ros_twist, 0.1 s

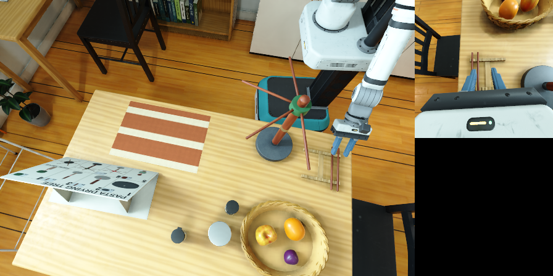R 94 635 894, 7 60 -80, 99 -11 0, 34. Base. Camera 553 942 1719, 4 -38 -93, -100 -6 -2

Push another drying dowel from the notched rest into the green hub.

twist: {linear: {x: -0.076, y: -0.085, z: -0.140}, angular: {x: 0.02, y: -0.05, z: -0.06}}
gripper: {position: 0.034}
cmd_vel: {linear: {x: 0.000, y: 0.000}, angular: {z: 0.00}}
